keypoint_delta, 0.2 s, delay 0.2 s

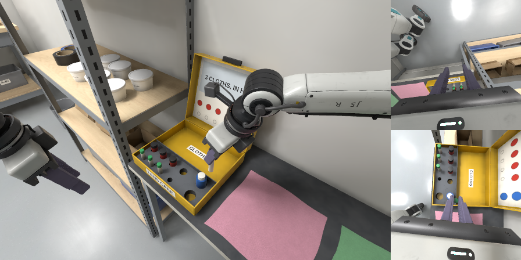R 46 399 341, -25 93 27, 74 0 68, 14. L -279 386 256, 17 97 19, -74 0 67, 43. Base. Head 3 41. Camera 551, 0 66 75, 100 0 0

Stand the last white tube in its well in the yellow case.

R408505510500500497490500494 L500500500500501499500500499 B500500500 E500500
